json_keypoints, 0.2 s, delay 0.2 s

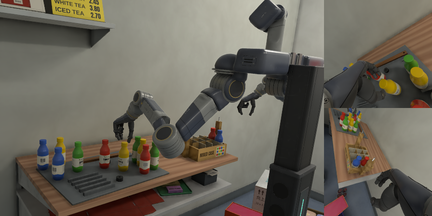R 390 -481 249, 0 0 -100, 78 63 0, 38, tips 15 21 124, 24 73 125, 7 73 125, -9 40 66, -21 39 60. L 520 350 168, 0 0 -100, -98 -18 0, 41, tips 15 -18 124, 24 -75 126, 7 -75 125, -10 -40 66, -21 -39 60. Base. Camera -504 1070 564, 72 -67 -19, -67 -74 8
{"right": {"points": [389.4, -480.9, 369.5, 367.1, -498.8, 249.4, 412.1, -462.6, 249.6], "thumb": [15.0, 20.6, 124.3], "index": [23.6, 73.4, 125.2], "middle": [6.7, 73.4, 124.9], "ring": [-9.5, 40.1, 66.1], "little": [-21.3, 39.3, 59.6]}, "left": {"points": [520.3, 350.1, 288.4, 490.3, 344.2, 168.4, 550.5, 355.3, 168.4], "thumb": [14.9, -18.5, 124.4], "index": [24.3, -74.8, 125.9], "middle": [6.7, -74.5, 124.9], "ring": [-9.6, -40.2, 65.9], "little": [-21.4, -38.8, 59.5]}, "base": [0.0, 0.0, 0.000]}

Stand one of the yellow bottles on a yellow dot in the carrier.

{"right": {"points": [389.4, -481.0, 369.4, 367.1, -499.0, 249.4, 412.2, -462.8, 249.5], "thumb": [15.2, 20.4, 124.4], "index": [23.7, 72.8, 125.3], "middle": [6.7, 72.6, 125.1], "ring": [-9.5, 40.1, 65.4], "little": [-20.9, 39.3, 58.9]}, "left": {"points": [519.4, 349.5, 281.9, 491.0, 344.1, 161.9, 548.0, 354.6, 161.9], "thumb": [14.9, -20.5, 124.4], "index": [23.3, -70.8, 124.9], "middle": [6.7, -74.0, 125.6], "ring": [-9.7, -40.2, 65.8], "little": [-21.3, -38.8, 59.6]}}
